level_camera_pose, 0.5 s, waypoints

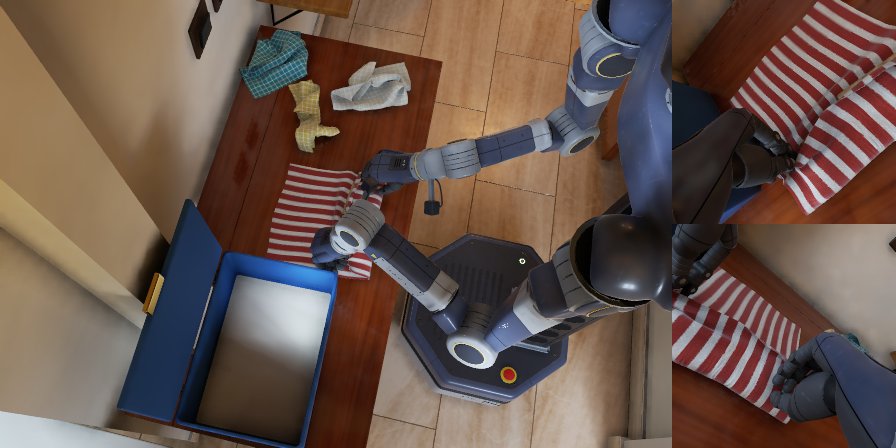R 114 1193 562, -17 99 4, -96 -17 23, 4, tips 15 37 125, 21 57 126, 4 56 125, -13 57 122, -28 59 109. L 41 1190 405, 36 92 -13, 87 -38 -30, 0, tips 16 -48 124, 23 -56 127, 3 -44 124, -12 -44 119, -28 -49 109. Base. Camera 1233, 2 93 37, 100 -2 0
R529798391483599504404483523004t500500500i500500500m500500500r500500500l500500500 L510798351536592487587462470000t500500500i500500500m500500500r500500500l500500500 B500500500

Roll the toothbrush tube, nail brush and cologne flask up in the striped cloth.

R523798392483598504404483523004l500501500 Lt503469484i495524490m501506497l501500500
